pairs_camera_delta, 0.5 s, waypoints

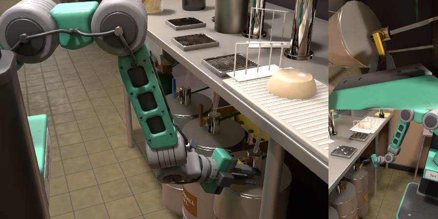R 241 181 999, 87 19 46, 37 -86 -34, 18. Camera 1174, -3 -89 -46

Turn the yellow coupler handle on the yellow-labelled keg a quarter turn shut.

position x=-15 y=-3 z=-5 rotation rx=-7.2 ry=-3.2 rz=-2.6 grip=+36
